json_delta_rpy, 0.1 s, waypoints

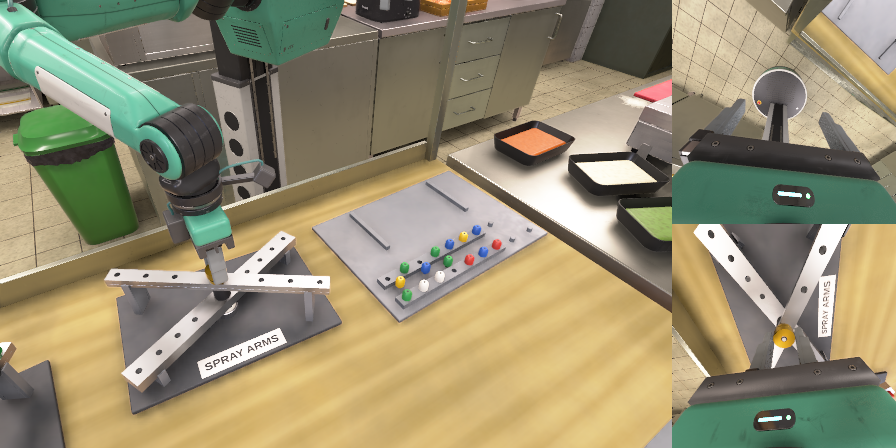R 445 -654 112, 1 -1 -100, 90 -43 1, 31. L 371 26 353, 1 0 -100, 0 -100 0, 110. Base. Camera 823 -899 549, -42 64 -65, 83 56 1

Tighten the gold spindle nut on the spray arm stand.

{"right": {"position": {"x": -0.9, "y": 0.2, "z": 0.1}, "rotation": {"roll": 0.1, "pitch": 0.1, "yaw": -9.8}, "grip": 0.01}, "left": {"position": {"x": -0.4, "y": 0.2, "z": -0.1}, "rotation": {"roll": 0.3, "pitch": 0.4, "yaw": 0.0}}, "base": {"forward": 0.5, "left": -0.2, "turn_left": 0.0}}
